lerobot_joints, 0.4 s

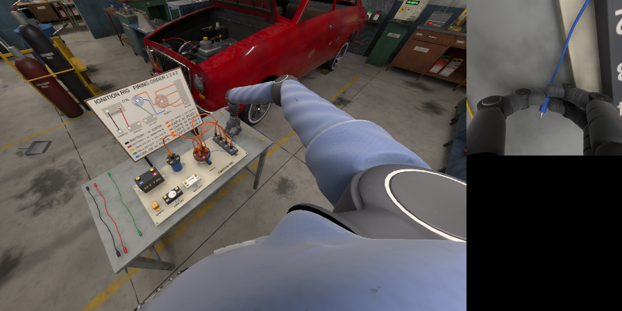R joints 77 29 -115 46 -58 15 24, 944 -420 821, 0 5 -100, 3 100 5, 0, tips 0 -9 157, 15 10 157, -15 16 159. Torso joints 914. Base. Camera 126 -39 1722, 55 -26 -79, -43 -90 0
{"j1.pos": 76.9, "j2.pos": 29.0, "j3.pos": -114.8, "j4.pos": 45.7, "j5.pos": -57.8, "j6.pos": 14.5, "j7.pos": 24.5, "grip.pos": 0, "thumb_x.pos": 0.0, "thumb_y.pos": -9.3, "thumb_z.pos": 156.7, "index_x.pos": 15.2, "index_y.pos": 10.5, "index_z.pos": 157.4, "middle_x.pos": -15.2, "middle_y.pos": 16.1, "middle_z.pos": 159.1, "t1.pos": 913.9, "forward.pos": 0.0, "left.pos": 0.0, "turn_left.pos": 0.0}

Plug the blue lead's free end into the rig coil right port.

{"j1.pos": 76.9, "j2.pos": 29.9, "j3.pos": -114.7, "j4.pos": 46.4, "j5.pos": -57.6, "j6.pos": 14.2, "j7.pos": 24.2, "grip.pos": 0, "thumb_x.pos": 0.0, "thumb_y.pos": -4.6, "thumb_z.pos": 153.8, "index_x.pos": 15.2, "index_y.pos": 6.9, "index_z.pos": 156.6, "middle_x.pos": -15.2, "middle_y.pos": 10.2, "middle_z.pos": 156.2, "t1.pos": 913.7, "forward.pos": 0.0, "left.pos": 0.0, "turn_left.pos": 0.0}
